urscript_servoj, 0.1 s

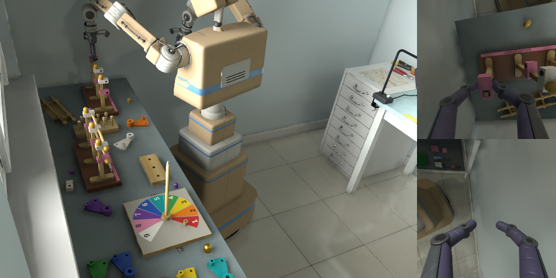R joints 133 6 -113 112 -65 9 -142, 420 -99 181, 37 -1 -93, 85 -40 34, 35, tips 0 -27 146, 0 25 146. L joints 123 19 -140 47 -75 47 91, 532 368 199, 7 -3 -100, -92 39 -8, 18, tips 0 16 145, 0 -18 146. Torso joints 379. Base. Camera -1154 1238 1051, 56 -59 -58, -68 -73 9
servoj([2.3221, 0.1029, -1.9691, 1.9482, -1.1288, 0.1532, -2.4853]) # right
rq_move(184) # right
set_thumb([0.000, -0.027, 0.146]) # right
set_index([0.000, 0.025, 0.146]) # right
servoj([2.1547, 0.3250, -2.4467, 0.8248, -1.3145, 0.8222, 1.5875]) # left
rq_move(219) # left
set_thumb([0.000, 0.016, 0.145]) # left
set_index([0.000, -0.018, 0.146]) # left
set_torso([0.379])
set_base([0.000, 0.000, 0.0000])

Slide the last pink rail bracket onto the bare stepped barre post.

set_index([0.000, 0.026, 0.146]) # right
servoj([2.1296, 0.3573, -2.3931, 0.8648, -1.2997, 0.7544, 1.6162]) # left
rq_move(249) # left
set_thumb([0.000, -0.005, 0.135]) # left
set_index([0.000, 0.014, 0.130]) # left
set_base([0.000, 0.000, -0.0004])
